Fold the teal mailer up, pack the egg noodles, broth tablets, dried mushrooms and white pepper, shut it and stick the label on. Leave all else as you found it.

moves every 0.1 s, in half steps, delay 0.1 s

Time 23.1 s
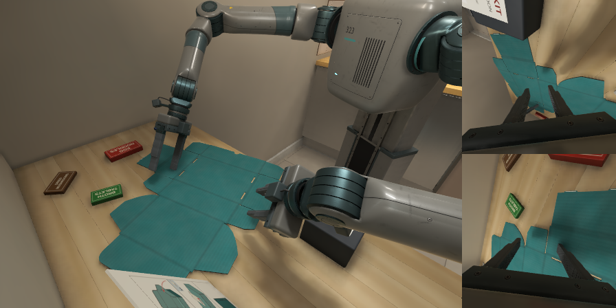C535 R444622402476585454538552576109e480520502 L516609355470574560461547421061e612550280

R489520486537498481505 L492530524460508481513
R491520487537498483500 L492528524458508482500
R496522489537498483500 L494526522458508482513
R500522490539498482500 L494526520458508482500
R500520490537500483500 L494524520458508482513
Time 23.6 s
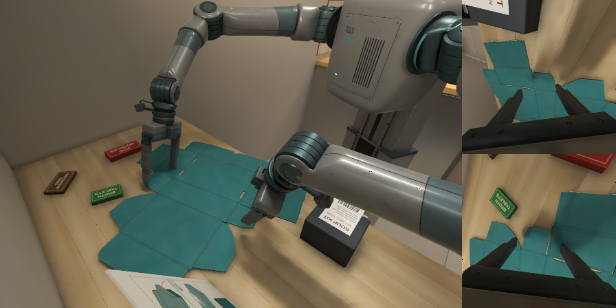C535 R442626400489597479543524587116e481523483 L514615359483590539461530413089e593550284

R500520492535500483500 L494526522457510480500
R503522495530500486503 L496524521455510480514
R504526499522500490500 L494524522456510482500
R504526501515500493500 L496532519460508483500e397496558
L497552515471506487500
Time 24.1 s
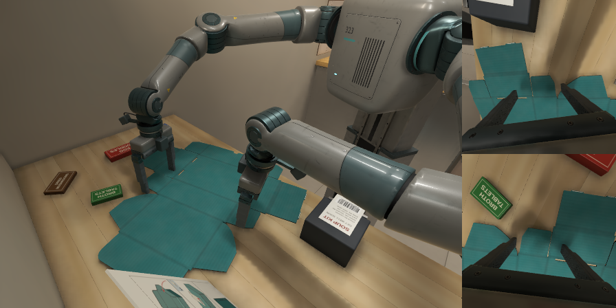C535 R442630399500600500544500590118e485530464 L513621363497599513458510410116e572549294

L498564509
L498564502491502496500
L498548500496500499503
L500528500
hold
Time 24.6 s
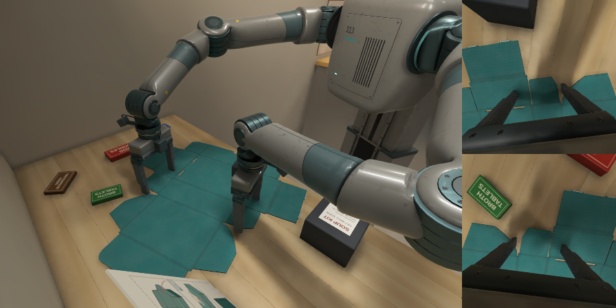C535 R442631399500600501544499590117e485531464 L513631364501600502456503410118e566553299

L500510502500500500493
hold
L500510500500500500493
hold
L500510500500500500493
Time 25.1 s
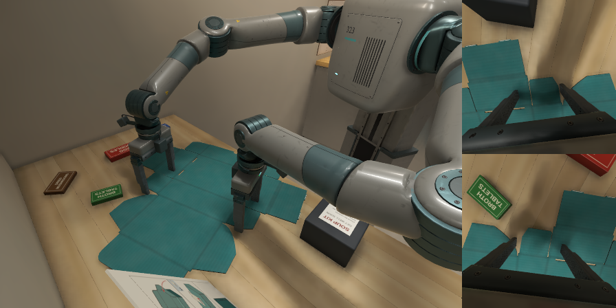C535 R442631399500600501544499590117e485531463 L513631365501600502456503410108e566553299

hold
L500510500498500500493
hold
hold
L500510502498500500493
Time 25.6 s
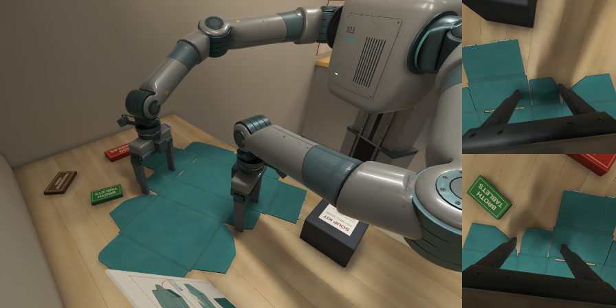C535 R442631398500600501544499590117e485531464 L512631364501600502456503410102e567553299

hold
hold
L503510504498502500493
hold
hold
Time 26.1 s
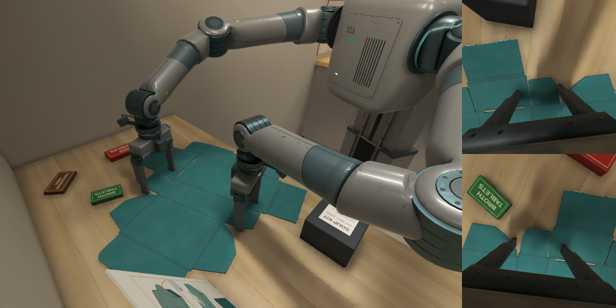C535 R442631398500600501544499590117e485531464 L512631364501600502457503410098e567553299

hold
L503510504498502500492
hold
L503510506498502500494
hold
hold
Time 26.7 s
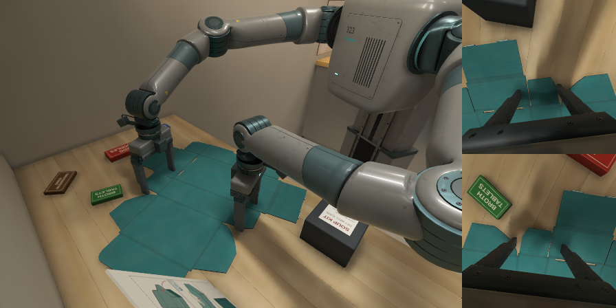C535 R442631398500600501544499590117e485531464 L512631364501600502457503410095e567553299

hold
L503510506498502500504
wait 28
L504512509
L506514511
L507514513
hold
hold
hold
hold
L505516507
L505516507493504503500
L505514505487504507500
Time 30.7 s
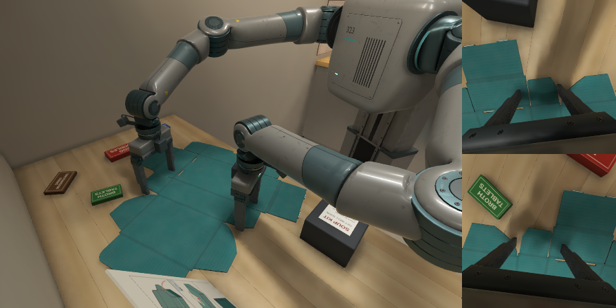C535 R442631398500600501544499590117e485531464 L512631364501600502457502410095e567553299

L503510506480504510500
L505508505476504511500
L505506505474502511500
R505518505502502500493 L505504507474502513500
R506518511500502500500 L505506507478502510500
